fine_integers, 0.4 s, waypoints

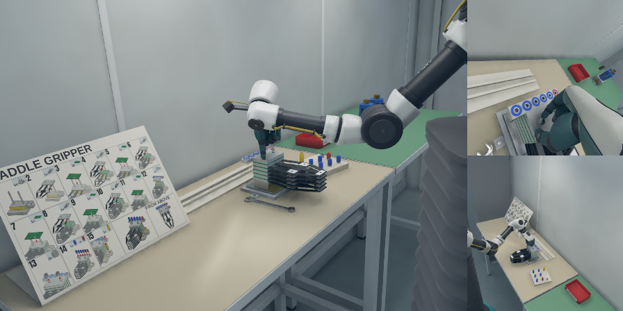R 545 -338 980, 0 1 -100, 7 -100 -1, 10, tips 15 29 124, 15 65 125, 6 43 74, -10 40 66, -21 39 60. Base. Camera 383 853 1394, 20 -92 -33, -98 -19 -7
54538,-33777,97954,-31317,-1137,57,1013,1479,2902,12425,1498,6508,12547,649,4322,7421,-976,4003,6618,-2101,3911,5981,0,0,0

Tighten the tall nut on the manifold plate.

54284,-33879,97985,-28269,-13633,29,1010,1486,2823,12409,1468,6470,12532,640,4376,7383,-985,4010,6542,-2073,3913,5998,-11,-1,0
